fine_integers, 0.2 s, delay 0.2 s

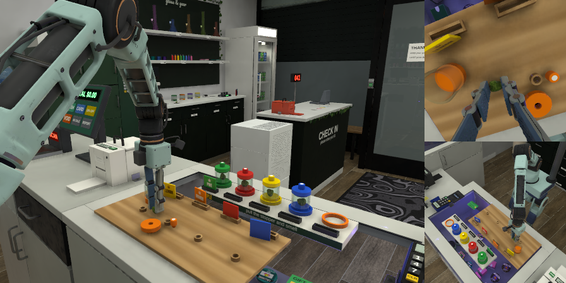R 507 283 40, 0 0 -100, -8 -100 0, 23. Base. Camera 53 -353 420, 72 65 -25, 67 -74 -1
50727,28341,3969,31377,-1259,-68,2293,0,0,0

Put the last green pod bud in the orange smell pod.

50725,28390,4595,31387,-1258,-55,2244,0,1,0
